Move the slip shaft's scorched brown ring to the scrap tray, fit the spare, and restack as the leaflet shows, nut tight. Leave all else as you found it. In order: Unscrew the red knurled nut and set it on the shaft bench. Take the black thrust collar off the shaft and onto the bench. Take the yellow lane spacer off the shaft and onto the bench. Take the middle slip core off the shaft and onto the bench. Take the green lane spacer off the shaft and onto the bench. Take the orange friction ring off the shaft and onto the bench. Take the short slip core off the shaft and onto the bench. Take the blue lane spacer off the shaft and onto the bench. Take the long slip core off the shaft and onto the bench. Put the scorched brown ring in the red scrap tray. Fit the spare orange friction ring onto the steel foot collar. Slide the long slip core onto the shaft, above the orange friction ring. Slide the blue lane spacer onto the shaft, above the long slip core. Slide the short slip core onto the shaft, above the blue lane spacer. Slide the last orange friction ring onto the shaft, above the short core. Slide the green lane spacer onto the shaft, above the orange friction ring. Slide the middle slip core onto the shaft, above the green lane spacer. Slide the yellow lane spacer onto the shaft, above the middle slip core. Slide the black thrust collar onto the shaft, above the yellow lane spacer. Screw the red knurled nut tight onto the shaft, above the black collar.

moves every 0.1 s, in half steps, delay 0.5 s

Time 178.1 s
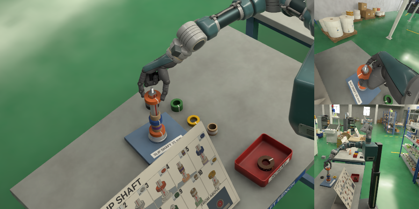C547 R469794534485587452404500529031t516515625i515577626m507545563r490543556l478542551e571749593

Rt500498500i500502500
Rt500495500i500505500m500499502r500499501l500499501
Rt500493500i501508500m500499506r500497503
Ri500506500m500498507r500498506l501498505
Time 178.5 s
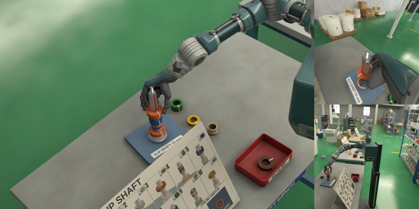C547 R469807534485587452404500529032t516514625i515578626m507545563r490543556l478542551e571755591

Rm500499507l501499503
R502498502m500500505r500500503l501499505
R508492525t499500500m500501504r500500502l500499504
R519490553500502500500t499502500i500499500r500500504l500499504
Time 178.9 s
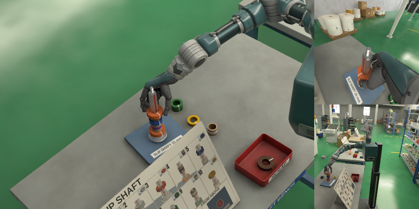C547 R469809534485587452404500529039t516510625i515583626m507544564r490542556l478541551e571756591

R529500576500506500500t500504500i500497500
R537516584500512500500e557486522
R541540579500518500500t500503500i500497500
R542560571500524500500t500501500i500499500
